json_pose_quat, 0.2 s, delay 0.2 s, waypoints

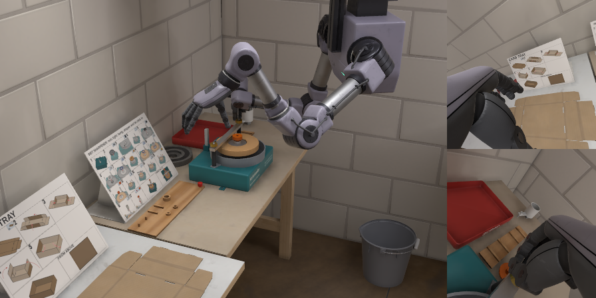R 390 -426 186, 0 -1 -100, -21 -98 0, 0, tips 27 48 117, 21 58 123, 5 62 125, -12 43 56, -28 40 51. L 594 423 528, 0 0 -100, -100 0 0, 96, tips 15 12 123, 26 -105 124, 5 -106 125, -16 -106 122, -40 -102 103. Base. Camera 725 1996 1202, -10 -90 -43, -99 12 -1
{"right": {"position": [0.390, -0.426, 0.186], "rotation": [0.002, 0.994, -0.107, 0.002], "gripper": 0.000, "thumb": [0.027, 0.048, 0.117], "index": [0.021, 0.058, 0.123], "middle": [0.005, 0.062, 0.125], "ring": [-0.012, 0.043, 0.056], "little": [-0.028, 0.040, 0.051]}, "left": {"position": [0.594, 0.423, 0.528], "rotation": [0.000, -0.707, 0.707, -0.001], "gripper": 0.096, "thumb": [0.015, 0.012, 0.123], "index": [0.026, -0.105, 0.124], "middle": [0.005, -0.106, 0.125], "ring": [-0.016, -0.106, 0.122], "little": [-0.040, -0.102, 0.103]}, "base": [0.000, 0.000, 0.000]}

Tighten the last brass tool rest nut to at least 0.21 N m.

{"right": {"position": [0.386, -0.421, 0.184], "rotation": [-0.001, 0.994, -0.106, -0.002], "gripper": 0.016, "thumb": [0.022, 0.031, 0.123], "index": [0.021, 0.059, 0.124], "middle": [0.005, 0.065, 0.125], "little": [-0.027, 0.040, 0.051]}, "left": {"position": [0.593, 0.425, 0.527], "rotation": [0.000, -0.707, 0.707, 0.000]}, "base": [0.000, 0.001, 0.001]}
